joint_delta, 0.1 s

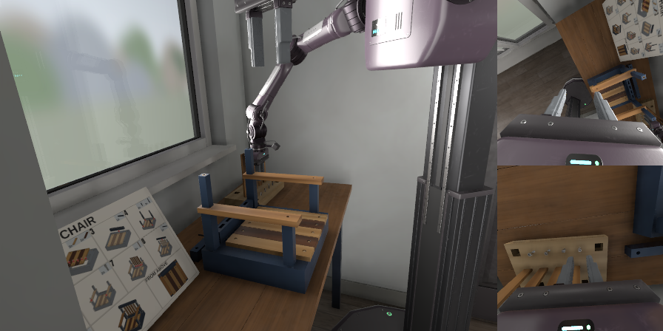R joints 64 60 -122 68 -34 6 142, 383 -491 125, 0 0 -100, 61 79 0, 24. L joints 135 38 -129 97 -78 32 -15, 504 236 576, 0 0 -100, 41 -91 0, 54. Torso joints 943. Base. Camera 629 712 546, -16 -95 -29, -98 18 -7

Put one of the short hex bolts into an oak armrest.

R441453512423537524511500 L500501500501500500500500 B500500500
